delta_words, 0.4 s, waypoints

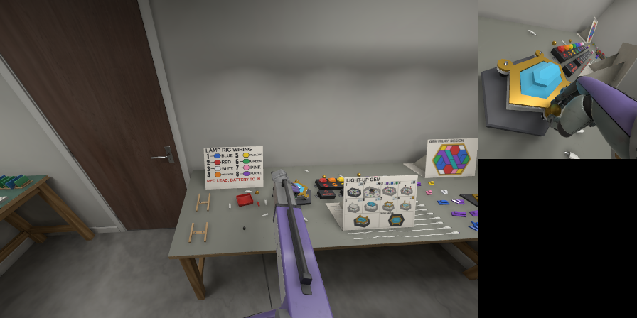R 318 766 691, 0 100 1, 95 0 30, 17, tips 16 32 121, 24 64 123, 6 64 123, -8 28 65, -17 31 57. Base. Camera 1703, 0 57 82, 100 0 0

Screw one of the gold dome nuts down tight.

R right 1 cw 51 close 15t500512496i498491498m500494497r499500498l501500501 B500500500
